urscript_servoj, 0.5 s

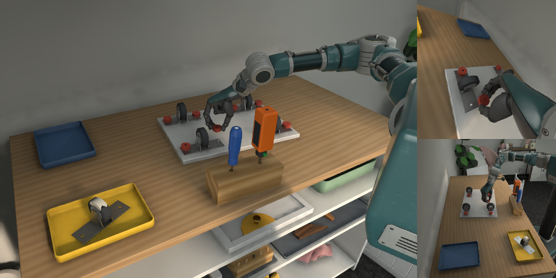R joints 88 67 -96 108 68 -50 41, 563 -228 68, -2 9 -100, 98 18 0, 22, tips 15 29 124, 24 67 125, 6 65 125, -10 40 59, -21 40 53. Torso joints 609. Base. Camera 128 501 557, 46 -71 -54, -83 -55 3
servoj([1.5406, 1.1639, -1.6726, 1.8793, 1.1920, -0.8739, 0.7105])
rq_move(198)
set_thumb([0.015, 0.029, 0.124])
set_index([0.024, 0.067, 0.125])
set_middle([0.006, 0.065, 0.125])
set_ring([-0.010, 0.040, 0.059])
set_little([-0.021, 0.040, 0.053])
set_torso([0.609])
set_base([0.000, 0.000, 0.0000])

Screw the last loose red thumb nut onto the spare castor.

servoj([1.5399, 1.1664, -1.6714, 1.8878, 1.1928, -0.8786, 0.7149])
rq_move(234)
set_thumb([0.015, 0.038, 0.122])
set_index([0.023, 0.061, 0.124])
set_middle([0.006, 0.062, 0.123])
set_ring([-0.010, 0.042, 0.057])
set_little([-0.021, 0.042, 0.052])
set_base([0.000, 0.000, -0.0002])
